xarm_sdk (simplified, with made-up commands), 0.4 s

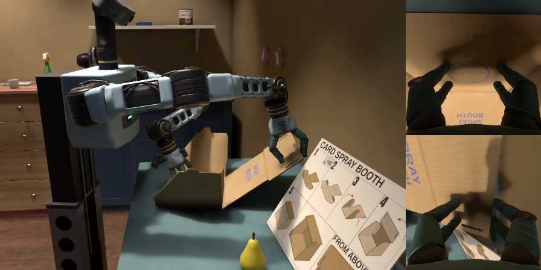R 636 -50 178, 30 -1 -95, 95 -2 31, 53, tips 19 -30 131, 19 40 131, -19 40 131, -19 -31 131. L 294 59 25, 45 -1 -89, 2 100 0, 80, tips 18 48 131, 19 -48 131, -19 -48 131, -19 48 131. Base. Camera 446 -1116 552, -8 96 -28, 100 8 -1
right.set_servo_cartesian([635.8, -49.8, 178.1, 162.2, 0.3, 88.6])
right.set_gripper_position(407)
right.move_thumb(18.6, -29.9, 131.3)
right.move_index(18.6, 39.7, 130.5)
right.move_middle(-18.6, 39.6, 130.6)
right.move_ring(-18.6, -31.4, 131.1)
left.set_servo_cartesian([294.4, 58.8, 25.4, 179.9, 26.8, 178.6])
left.set_gripper_position(607)
left.move_thumb(18.4, 48.1, 131.3)
left.move_index(18.6, -47.9, 131.1)
left.move_middle(-18.6, -47.7, 130.5)
left.move_ring(-18.6, 47.6, 131.4)
base.move(0.0, 0.0, 0.0)

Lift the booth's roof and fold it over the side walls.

right.set_servo_cartesian([599.9, -49.3, 219.1, 163.4, 0.4, 88.5])
right.set_gripper_position(349)
right.move_thumb(18.6, -21.4, 131.3)
right.move_index(18.6, 39.8, 131.6)
right.move_middle(-18.6, 39.6, 131.6)
right.move_ring(-18.6, -23.7, 131.1)
left.set_servo_cartesian([295.0, 59.3, 19.8, 179.5, 26.9, 178.3])
left.set_gripper_position(600)
left.move_thumb(19.4, 46.1, 131.8)
left.move_middle(-18.6, -47.5, 130.8)
left.move_ring(-18.6, 47.5, 130.8)
